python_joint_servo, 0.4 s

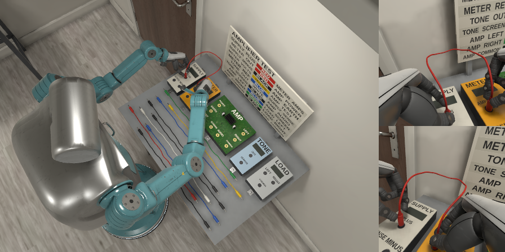R joints 59 -1 -65 55 38 -39 57, 590 118 78, -6 53 -84, 99 13 2, 0, tips 17 37 125, 16 54 126, 7 44 67. L joints 29 14 -1 85 36 -66 17, 588 216 87, 6 -53 -85, -99 -12 0, 6, tips 15 -32 124, 16 -62 125, 7 -43 69. Torso joints 341. Base. Camera 156 -425 1348, 21 30 -93, 81 -58 0
right.servo_j([1.025, -0.021, -1.134, 0.961, 0.663, -0.677, 0.988])
right.gripper.move(0.000)
right.move_thumb(0.017, 0.037, 0.125)
right.move_index(0.016, 0.054, 0.126)
right.move_middle(0.007, 0.044, 0.067)
left.servo_j([0.507, 0.243, -0.023, 1.489, 0.634, -1.157, 0.293])
left.gripper.move(0.006)
left.move_thumb(0.015, -0.032, 0.124)
left.move_index(0.016, -0.062, 0.125)
left.move_middle(0.007, -0.043, 0.069)
torso.move(0.341)
base.move(0.000, 0.000, 0.000)

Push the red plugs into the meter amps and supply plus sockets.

right.servo_j([1.019, -0.028, -1.140, 0.936, 0.665, -0.672, 0.979])
right.move_thumb(0.015, 0.044, 0.122)
right.move_index(0.017, 0.047, 0.123)
right.move_middle(0.007, 0.043, 0.067)
left.servo_j([0.513, 0.243, -0.024, 1.474, 0.637, -1.151, 0.287])
left.move_thumb(0.016, -0.032, 0.124)
left.move_index(0.016, -0.063, 0.125)
left.move_middle(0.006, -0.042, 0.073)
